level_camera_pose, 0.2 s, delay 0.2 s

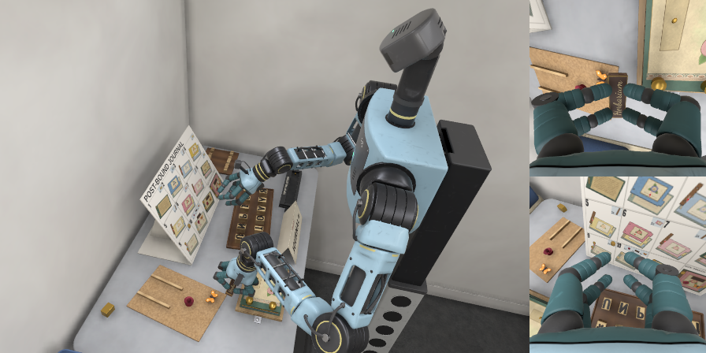R -49 885 938, -75 65 -13, -17 0 99, 16, tips 19 -16 131, 19 16 131, -19 16 131, -19 -16 131. L -5 998 671, -26 96 9, 92 27 -27, 12, tips 18 14 108, 19 -14 108, -19 -14 108, -19 14 108. Base. Camera 1083, 6 64 76, 100 -9 0
R488721485425565487483500599016t500500500i500500500m500500500r500500500 L499750418474596509592527473012t500500500i500500500m500500500r500500500 B500500500

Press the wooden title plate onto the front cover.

Rm500500501 L516756433496600501598504482000t500498499i500504498m500504497r500495497
